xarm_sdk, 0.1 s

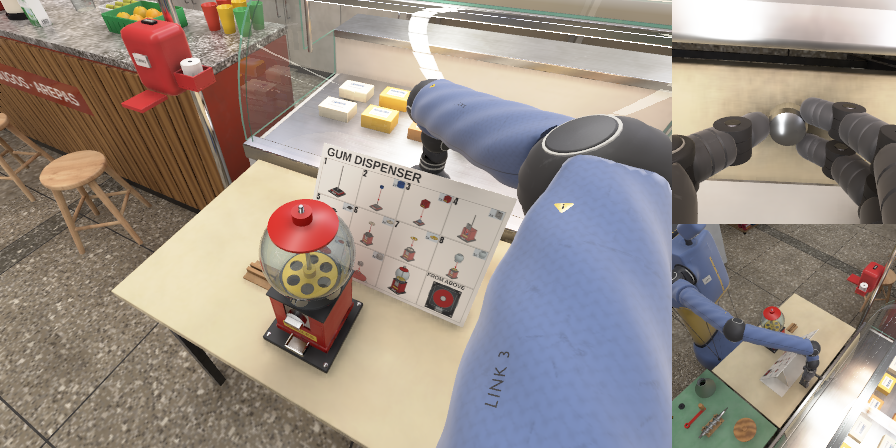R 1011 -303 24, -1 0 -100, -25 -97 0, 21, tips 0 -22 176, 15 21 177, -15 21 178. Base. Camera 328 -245 709, 65 18 -74, 24 -97 -2
arm.set_servo_cartesian([1010.5, -303.5, 24.1, 179.9, 0.3, -14.7])
arm.set_gripper_position(116)
arm.move_thumb(0.0, -22.0, 176.0)
arm.move_index(15.2, 21.3, 177.5)
arm.move_middle(-15.2, 21.0, 177.5)
base.move(0.0, 0.0, 0.0)

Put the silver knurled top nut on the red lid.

arm.set_servo_cartesian([1010.6, -303.8, 24.2, 179.9, 0.3, -14.7])
arm.set_gripper_position(34)
arm.move_thumb(0.0, -7.6, 170.0)
arm.move_index(15.2, 10.7, 173.5)
arm.move_middle(-15.2, 10.0, 174.4)
base.move(-0.1, 0.1, 0.0)
